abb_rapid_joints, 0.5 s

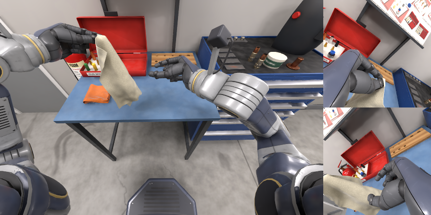R joints 31 66 -53 133 38 -81 124, 425 18 1123, 26 92 -28, 95 -29 -7, 20, tips 15 23 125, 15 72 126, 6 43 74, -10 40 66, -21 39 60. L joints 60 67 -33 120 72 -74 92, 479 184 1191, 41 -88 -26, -91 -42 0, 0, tips 16 -39 125, 18 -53 126, 7 -45 63, -10 -43 56, -22 -42 51. Torso joints 486. Base. Head 0 52. Camera 108 1 1340, 61 0 -79, 0 -100 0
T_ROB_R: MoveAbsJ [30.8,66.4,-52.6,132.9,38.2,-80.8,123.6], vmax, fine, tool0;
T_ROB_R: g_MoveTo 19.9;
T_ROB_R: Set_thumb [14.8,22.7,124.6];
T_ROB_R: Set_index [15.2,71.8,125.5];
T_ROB_R: Set_middle [6.3,43.4,74.3];
T_ROB_R: Set_ring [-10.0,40.3,66.0];
T_ROB_R: Set_little [-21.4,39.3,59.7];
T_ROB_L: MoveAbsJ [60.0,66.6,-32.9,119.8,71.6,-74.0,92.0], vmax, fine, tool0;
T_ROB_L: g_MoveTo 0.0;
T_ROB_L: Set_thumb [15.6,-39.3,125.5];
T_ROB_L: Set_index [17.9,-52.8,126.1];
T_ROB_L: Set_middle [6.6,-44.8,62.7];
T_ROB_L: Set_ring [-9.8,-42.7,55.5];
T_ROB_L: Set_little [-21.9,-41.7,50.5];
Set_torso [485.8];
Set_base [0.0,0.0,0.0];
Set_head [0.0,51.9];

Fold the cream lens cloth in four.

T_ROB_R: MoveAbsJ [20.2,76.4,-49.6,130.3,38.2,-91.5,134.5], vmax, fine, tool0;
T_ROB_R: g_MoveTo 10.5;
T_ROB_R: Set_thumb [15.7,30.3,123.3];
T_ROB_R: Set_index [16.1,62.3,123.6];
T_ROB_R: Set_middle [6.6,43.3,72.7];
T_ROB_R: Set_ring [-10.0,39.8,65.6];
T_ROB_R: Set_little [-20.9,39.3,58.5];
T_ROB_L: MoveAbsJ [60.0,66.8,-32.8,119.8,71.7,-74.0,92.0], vmax, fine, tool0;
T_ROB_L: Set_thumb [15.9,-54.9,119.9];
T_ROB_L: Set_index [18.3,-38.6,120.5];
T_ROB_L: Set_middle [6.6,-44.7,62.7];
T_ROB_L: Set_ring [-9.9,-42.9,55.3];
T_ROB_L: Set_little [-21.3,-41.1,51.1];
